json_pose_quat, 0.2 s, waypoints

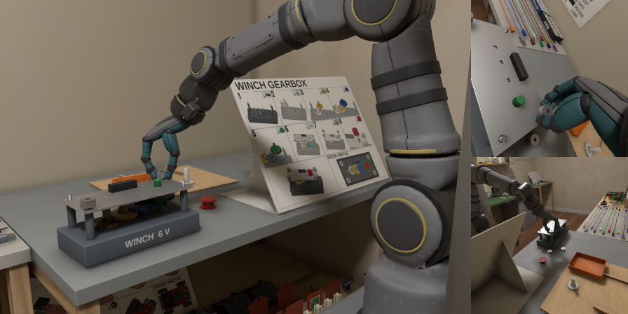R 509 96 99, -2 -1 -100, 88 47 -2, 15, tips 14 27 104, 20 53 105, 5 55 104. Base. Camera -160 508 290, 73 -65 -20, -67 -75 -1
{"arm": {"position": [0.509, 0.096, 0.099], "rotation": [0.003, -0.514, -0.858, 0.011], "gripper": 0.015, "thumb": [0.014, 0.027, 0.104], "index": [0.020, 0.053, 0.105], "middle": [0.005, 0.055, 0.104]}, "base": [0.000, 0.000, 0.000]}

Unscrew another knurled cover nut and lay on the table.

{"arm": {"position": [0.511, 0.094, 0.100], "rotation": [0.000, -0.061, -0.998, 0.000], "gripper": 0.000, "thumb": [0.013, 0.039, 0.100], "index": [0.018, 0.043, 0.102], "middle": [0.005, 0.049, 0.102]}, "base": [0.000, 0.000, 0.001]}
